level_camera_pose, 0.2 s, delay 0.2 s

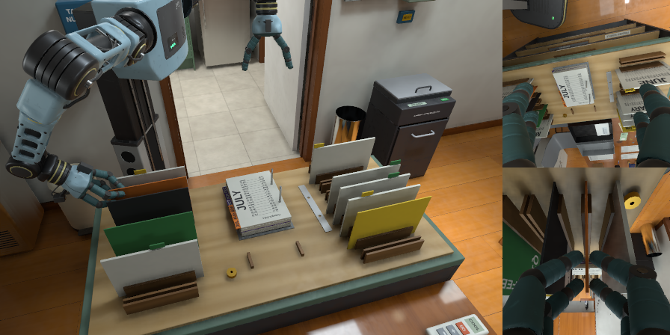R -376 626 628, 68 71 18, -25 0 97, 6, tips 19 -11 131, 19 11 131, -19 12 131, -19 -11 131. L 40 395 934, 1 97 -23, 100 0 6, 112, tips 19 66 131, 19 -66 131, -19 -66 131, -19 66 131. Base. Camera 768, -1 65 76, 100 2 0
R406657407568571518475500597006t500500500i500500500m500500500r500500500 L510599484501597477600500506112t500500500i500500500m500500500r500500500 B500500500

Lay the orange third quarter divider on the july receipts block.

R406654407568571518475500597000t500509497i500489496m500489496r500513495
